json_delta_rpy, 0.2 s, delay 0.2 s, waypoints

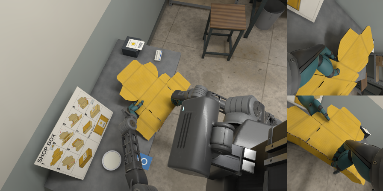R 304 -382 827, 2 10 -100, 96 -28 -1, 0, tips 16 38 123, 20 49 122, 5 50 122, -11 50 120. L 509 -310 870, -36 -91 -21, -68 10 73, 21, tips 16 -31 123, 21 -65 125, 4 -68 125, -12 -69 122. Base. Camera 238 131 1973, 22 -40 -89, -94 -34 -8

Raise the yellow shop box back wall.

{"right": {"position": {"x": 0.3, "y": 0.5, "z": -0.7}, "rotation": {"roll": -0.1, "pitch": 0.1, "yaw": -0.1}, "thumb": {"thumb_x": 5.6, "thumb_y": 37.1, "thumb_z": -21.1}, "index": {"index_x": -1.0, "index_y": -16.1, "index_z": -9.2}, "middle": {"middle_x": -0.5, "middle_y": -5.5, "middle_z": -3.2}, "ring": {"ring_x": 0.6, "ring_y": -5.4, "ring_z": -2.7}}, "left": {"position": {"x": 1.0, "y": -0.2, "z": -1.0}, "rotation": {"roll": 0.2, "pitch": -0.1, "yaw": 0.1}, "grip": 0.26, "thumb": {"thumb_x": -1.0, "thumb_y": 4.8, "thumb_z": 1.0}, "index": {"index_x": 0.0, "index_y": -3.3, "index_z": 0.5}, "middle": {"middle_x": 0.0, "middle_y": -0.5, "middle_z": 0.4}, "ring": {"ring_x": 0.0, "ring_y": 0.1, "ring_z": 0.0}}, "base": {"forward": -0.7, "left": -0.1, "turn_left": 0.0}}
